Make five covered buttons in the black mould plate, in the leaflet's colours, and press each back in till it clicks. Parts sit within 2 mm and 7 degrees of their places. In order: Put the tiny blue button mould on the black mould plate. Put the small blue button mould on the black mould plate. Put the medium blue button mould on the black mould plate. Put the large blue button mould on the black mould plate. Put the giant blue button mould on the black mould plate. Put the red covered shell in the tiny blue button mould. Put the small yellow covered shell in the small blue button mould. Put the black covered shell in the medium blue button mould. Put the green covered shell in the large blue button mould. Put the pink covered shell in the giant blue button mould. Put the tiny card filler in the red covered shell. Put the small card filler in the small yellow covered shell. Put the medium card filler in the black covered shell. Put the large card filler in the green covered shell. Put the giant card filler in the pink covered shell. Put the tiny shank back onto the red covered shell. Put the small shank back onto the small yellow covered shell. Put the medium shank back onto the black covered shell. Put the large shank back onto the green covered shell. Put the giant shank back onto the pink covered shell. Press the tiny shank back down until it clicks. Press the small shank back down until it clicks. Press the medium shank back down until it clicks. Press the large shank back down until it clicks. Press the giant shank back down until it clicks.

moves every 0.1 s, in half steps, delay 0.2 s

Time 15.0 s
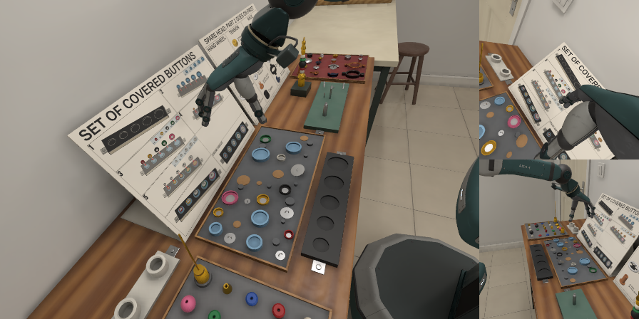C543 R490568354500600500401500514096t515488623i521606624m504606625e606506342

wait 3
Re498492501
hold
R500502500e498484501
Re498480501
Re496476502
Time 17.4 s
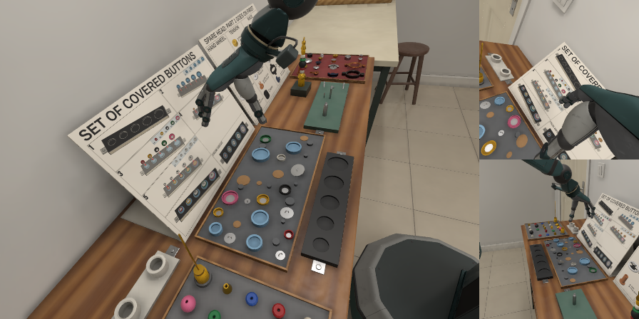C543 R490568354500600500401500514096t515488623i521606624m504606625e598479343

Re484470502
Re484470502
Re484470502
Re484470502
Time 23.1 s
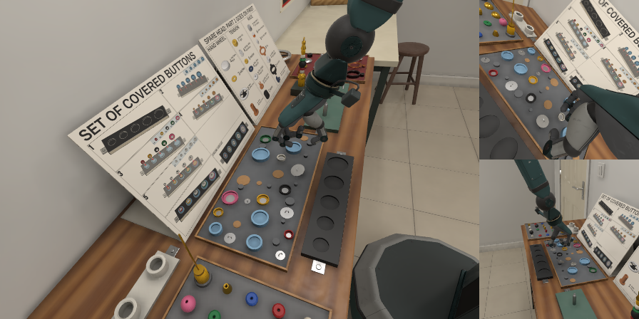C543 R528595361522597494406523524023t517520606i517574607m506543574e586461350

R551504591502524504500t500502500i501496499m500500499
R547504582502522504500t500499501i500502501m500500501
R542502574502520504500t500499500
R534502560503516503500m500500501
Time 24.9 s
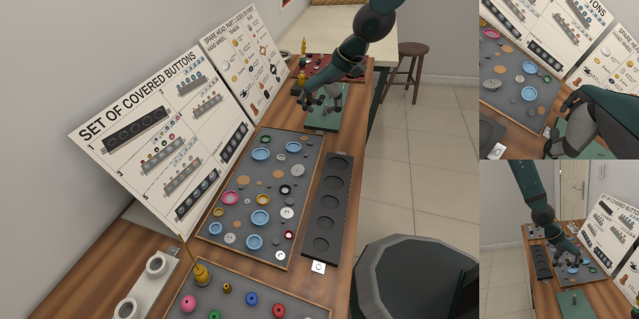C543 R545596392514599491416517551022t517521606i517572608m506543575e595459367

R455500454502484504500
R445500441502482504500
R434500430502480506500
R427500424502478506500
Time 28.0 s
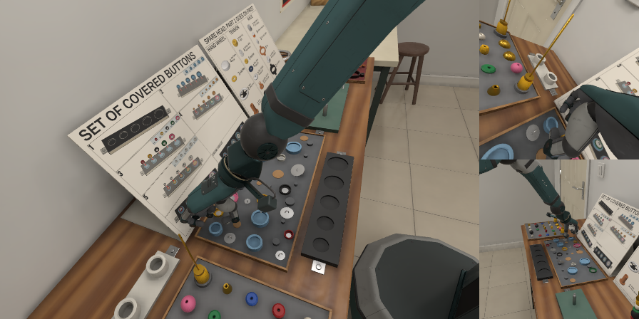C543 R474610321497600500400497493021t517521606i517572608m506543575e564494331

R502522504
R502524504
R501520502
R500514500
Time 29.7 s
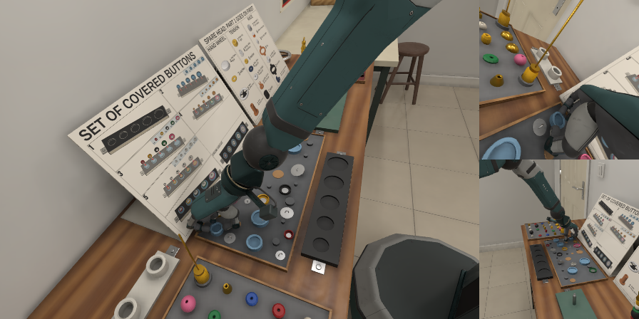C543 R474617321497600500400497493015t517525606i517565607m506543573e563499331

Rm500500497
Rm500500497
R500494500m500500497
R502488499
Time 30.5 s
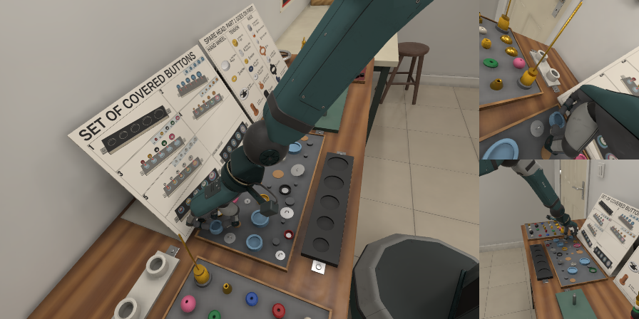C543 R475613321497600500400497493013t518526606i517565608m506544566e563496331

R569482484499496498500
R583492481499496498500
R595498478500494500500
R600500475500494500500
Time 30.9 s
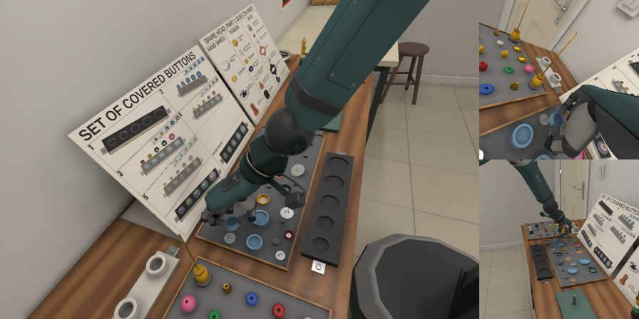C543 R486608318497600500400497491013t518526606i517565608m506543566e567486330

R604500474499492498500
R602500475499492498500
R592500477499492498500
R580502479499494498500
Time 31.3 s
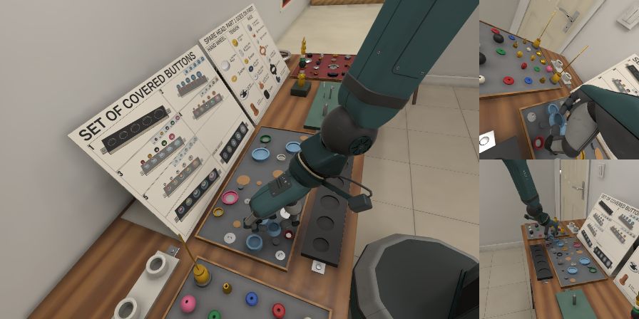C543 R507607313497600499401496487013t518526606i517565608m506543566e573477327

R565504484499494498500
R550506486
R535510490499496498500
R521514493
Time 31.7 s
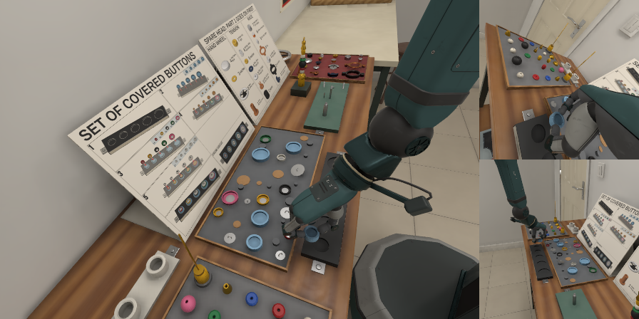C543 R523608310497600499402497482013t518526606i517565608m506543566e576472324

R510512498
R504506498
hold
hold
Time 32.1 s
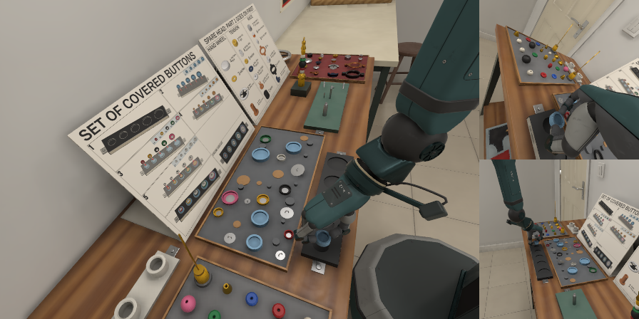C543 R527610309497600499402497481013t518526606i517565608m506543566e576473323

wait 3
R498508501501498502500
R499516503502498504500
R501522502502498504500
R501522502502498506500
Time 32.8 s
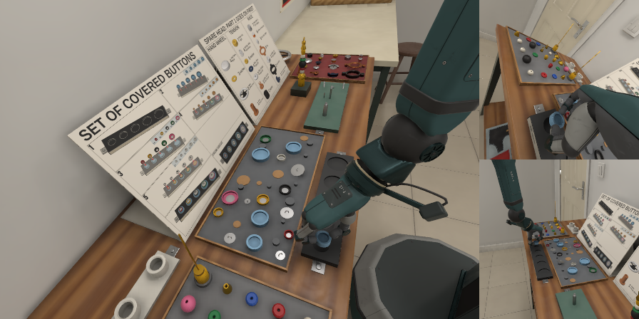C543 R527611309497600499402497481013t518526606i517565608m506543566e576473322

R500518500
R500514500502498504500
R500508500
Rt499501500
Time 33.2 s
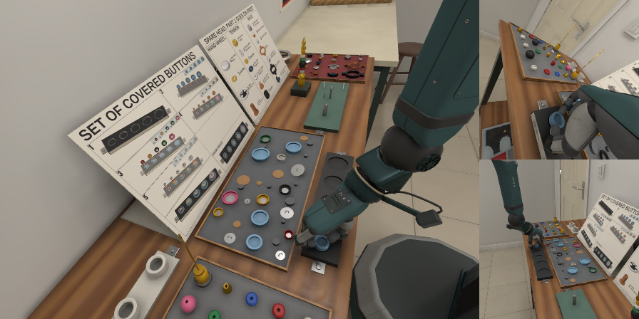C543 R527615309494600500402494479013t518526606i517565608m506543566e573478322

Ri500499500
Rt500499500i500501500
Rt500496500i500503500
Rt500495500i500504499
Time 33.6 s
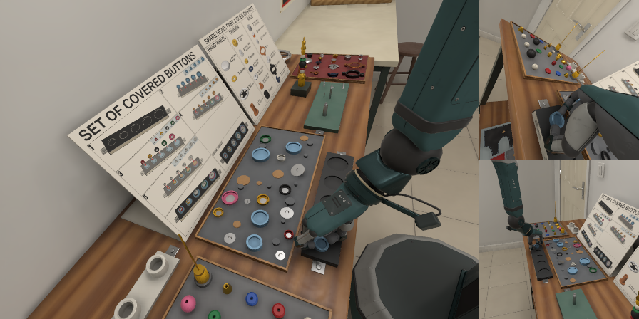C543 R527616309493600500403493478013t518526607i517565608m506543566e572479322

hold
Rt499498500
Rt499498500
hold
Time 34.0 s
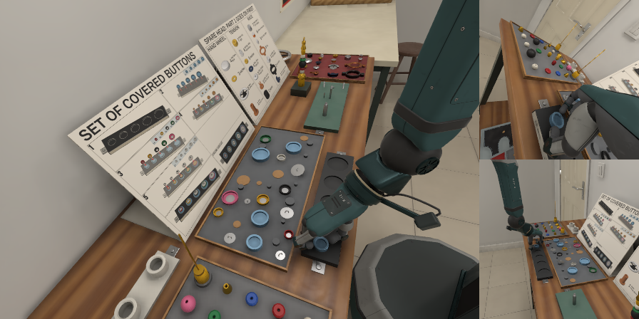C543 R526616309493600500403493478020t517522606i517570608m506543566e572479322

Rt500499501
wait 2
R502494499
R500484500
R494472500t500501500i499501500m500500502
R486464502t500498500i499504500m500500505
R462466503504496500500m500500506
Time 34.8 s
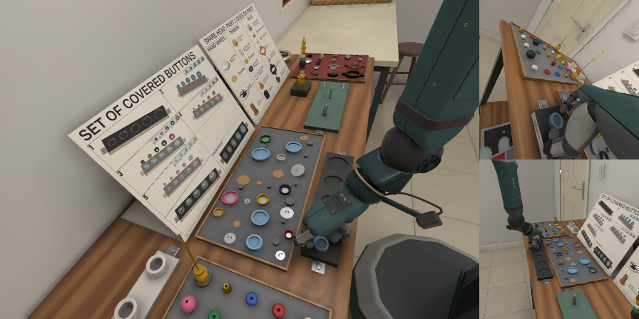C543 R527615309493600500403493478021t517521607i517570608m506543566e573477322

R439474504508494499500
R420486505510494498500m500500503
R412494507509492501500
R416500507509492501500t499500500
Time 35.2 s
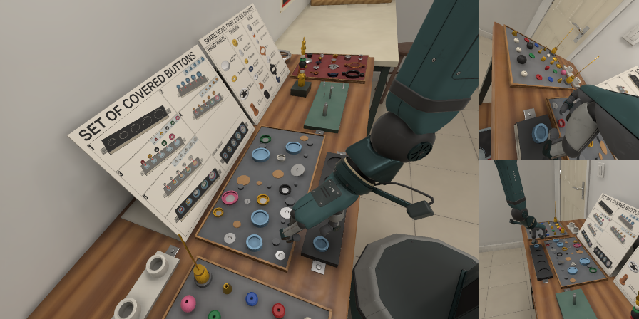C543 R519608309493600503403494476024t517519607i516574608m506543572e576473323

R427500507509494501500
R443504504506494500500
R456506503504496500500
R470510502503498501500
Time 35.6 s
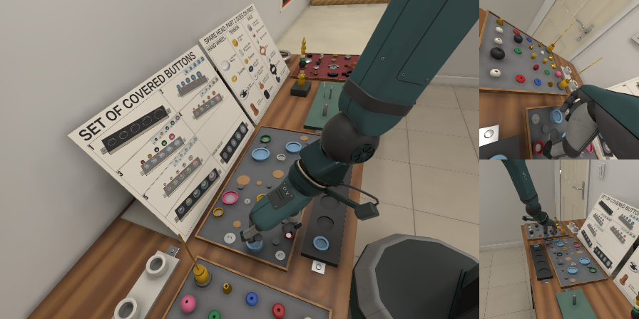C543 R502608311494599510405497470024t516519607i516574608m506543574e572478325

R482512503503498501500
R492508501
R498504501
hold
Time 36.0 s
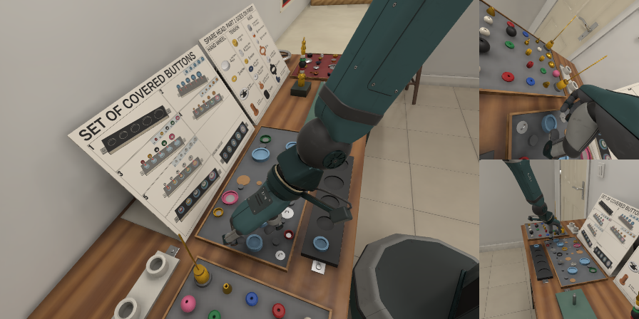C543 R495610311494599512405498468024t516519607i516574608m506543574e570482325

hold
R500500500
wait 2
R501508502
R501514502
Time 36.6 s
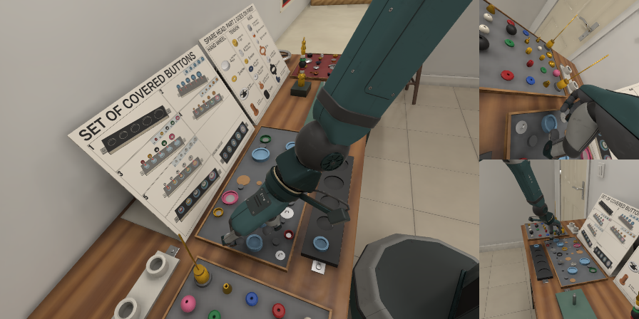C543 R495610311493599512405498468024t516519607i516574608m506543574e569483325

R499520503
R499524503
R501522502
R500514500
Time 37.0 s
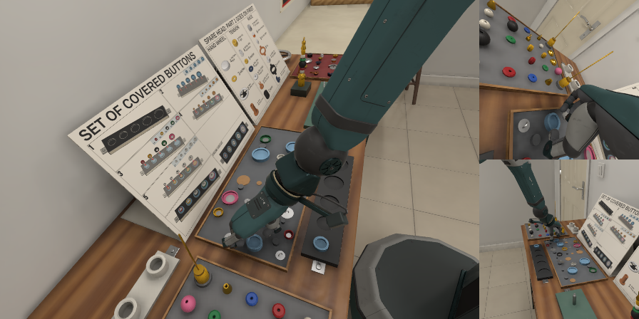C543 R494614312493599512405498468024t516519607i516574608m506543574e568485325

R500508500
hold
hold
R500500500t501504500i501495500
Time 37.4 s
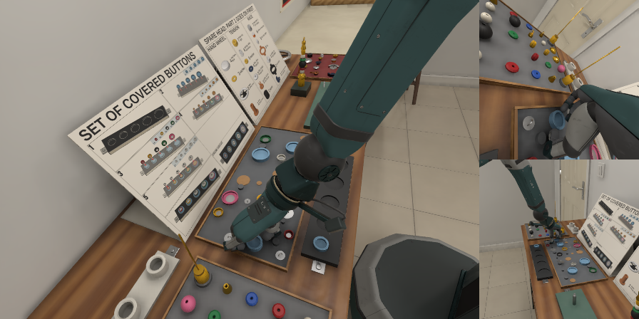C543 R494617312493599512405498468024t516519607i516574608m506543574e567488325

hold
Ri501495500
Rt500503500i500495500
hold
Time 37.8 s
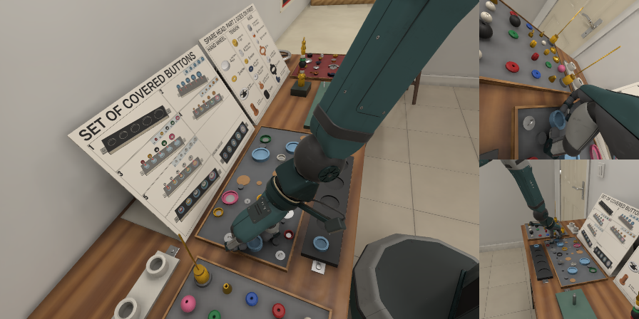C543 R494617312493599512405498468019t517523607i517570608m506543574e567488325

Rt500499499i500499499
Rt500501499i500498499m500500498
Rm500500497
Rt500503499i500497499m500500497
Rm500500497
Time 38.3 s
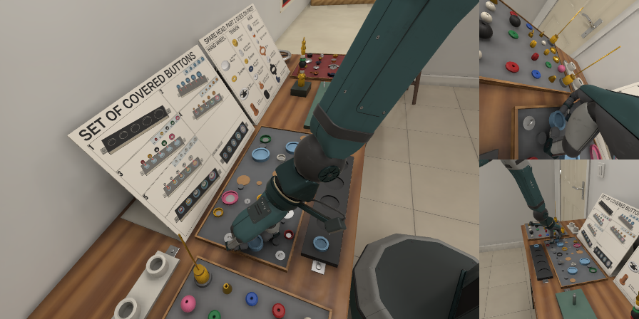C543 R494617312493599512405498468018t517523606i517567607m506543573e567488325

Rm500500497
Rm500500497
Rm500500497
hold
